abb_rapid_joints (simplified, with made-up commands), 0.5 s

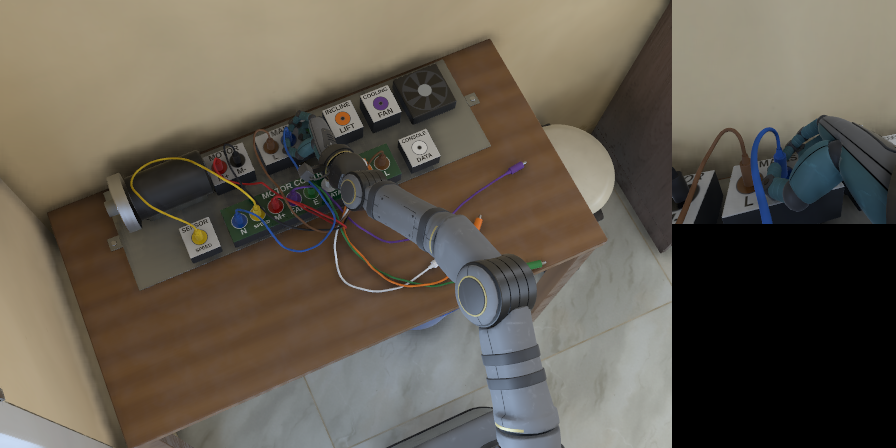R joints 17 64 31 69 3 -13 25, 749 81 57, 50 61 -61, 83 -54 13, 4, tips 20 27 91, 15 50 91, 5 37 52. Torso joints 492. Base. Camera 89 265 1424, 32 -13 -94, -41 -91 -1
MoveAbsJ [16.9,64.1,31.0,69.4,3.4,-12.9,25.4], v10, fine, tool0;
g_MoveTo 4.1;
Set_thumb [19.6,26.8,90.8];
Set_index [15.3,49.7,91.4];
Set_middle [5.3,37.4,52.3];
Set_torso [492.4];
Set_base [0.0,0.0,0.0];

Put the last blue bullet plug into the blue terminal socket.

MoveAbsJ [12.9,46.2,19.6,81.2,13.1,-9.0,25.3], v150, fine, tool0;
g_MoveTo 11.3;
Set_thumb [15.6,22.6,90.7];
Set_index [14.4,56.5,91.5];
Set_middle [5.3,36.4,58.3];
Set_base [0.0,0.1,0.0];
